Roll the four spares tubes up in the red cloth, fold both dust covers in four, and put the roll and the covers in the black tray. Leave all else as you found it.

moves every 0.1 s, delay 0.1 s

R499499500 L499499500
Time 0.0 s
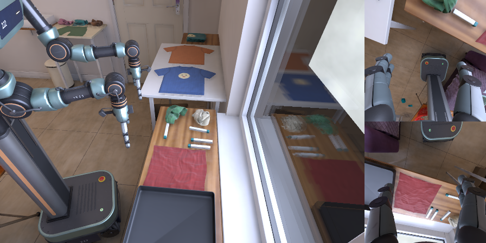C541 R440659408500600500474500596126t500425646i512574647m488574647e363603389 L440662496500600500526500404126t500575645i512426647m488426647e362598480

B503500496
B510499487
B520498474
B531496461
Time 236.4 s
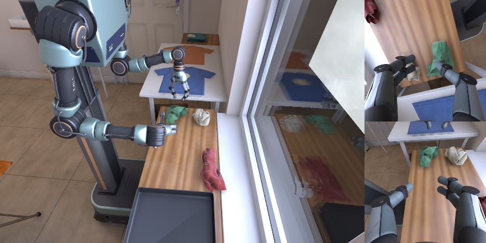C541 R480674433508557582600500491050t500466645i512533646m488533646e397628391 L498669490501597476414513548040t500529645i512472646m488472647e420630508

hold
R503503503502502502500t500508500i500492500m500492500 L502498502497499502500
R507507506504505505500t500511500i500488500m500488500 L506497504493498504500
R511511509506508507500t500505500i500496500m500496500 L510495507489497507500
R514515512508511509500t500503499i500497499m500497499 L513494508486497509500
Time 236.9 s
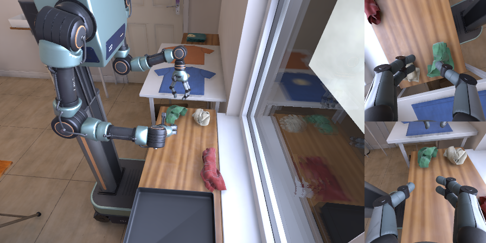C541 R482676434509554584599505486035t500474645i512525647m488525647e400629392 L499668491498595469412513546040t500529645i512472646m488472647e426631519

R516516513509512510500t500502500i500497500m500497500 L514493509485497510500
R516516512508511510500t500502500i500498500m500498500 L513493509485496510500
R515516512508511509500t500504500i500496500m500496500 L513493508485496509500
R515517512509512510500t500502500i500498500m500498500 L513492507484496509500
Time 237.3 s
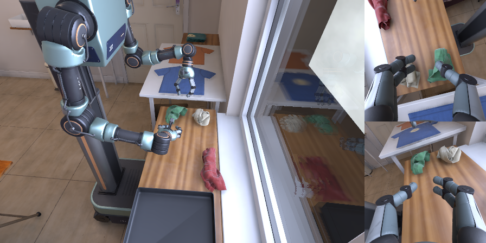C541 R491684440517544588592524470030t500476645i512523646m488523646e406630396 L506665495485583447408507538040t500529645i512472646m488472647e437628536

R515517512509512510500 L513492507484496510500
R514515512508511509500t500504499i500496499m500496499 L513493507486496509500
R511513510506510508500t500500501i500499500m500499500 L510495506488497507500
R508508507504507506500t500503500i500497500m500497500 L506496504491498505500
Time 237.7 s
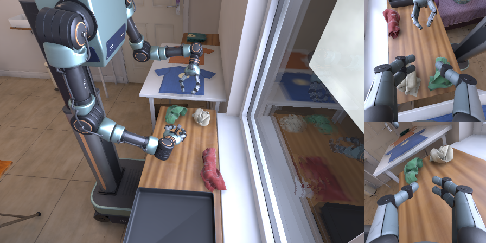C541 R497691445527535590582541459023t500479645i512520646m488520646e413631399 L512662497477568430405501532040t500529645i512472646m488472647e446624543

R503504503t500499501i500501501m500501501 L502497502496499503500
hold
R499499499
hold
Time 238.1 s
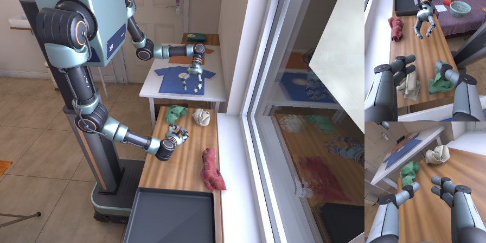C541 R499692446528534589579544458025t500479645i512520647m488520647e414631399 L513661498476564427405500531040t500529645i512472646m488472647e447623544

hold
hold
B497502505
B489507519
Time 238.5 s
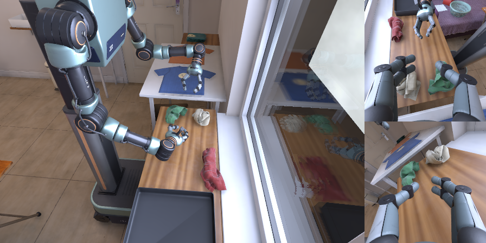C541 R498692447528535590580544458025t500479645i512520647m488520647e414631400 L513661498477565427405500530040t500529645i512472646m488472647e446623544

B478513537
L496498503 B470517550
B467519555
R498498501500501500500 B469518552
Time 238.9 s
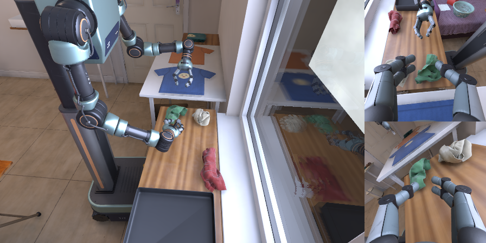C541 R488692467515535593585544469025t500479645i512520647m488520647e410631409 L495661520487565425402500517040t500529645i512472646m488472647e423623556

R501500499 B476513540
B488507522
hold
hold
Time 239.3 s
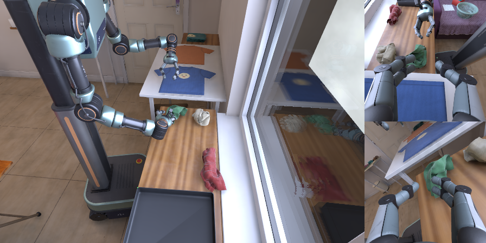C541 R480692478509535593587544475025t500478645i512520647m488520647e408631414 L483661532493564424400500509040t500529645i512472646m488472647e409623562

hold
hold
hold
hold
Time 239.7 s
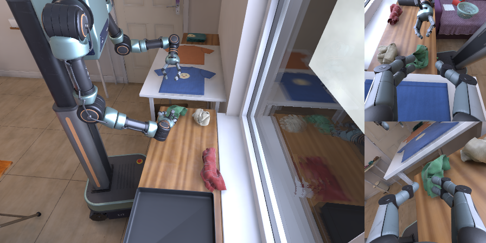C541 R481692478509535593586544475025t500478645i512520647m488520647e408631414 L484661531492565424400500510040t500529645i512472646m488472647e410623562

hold
hold
hold
R500500500
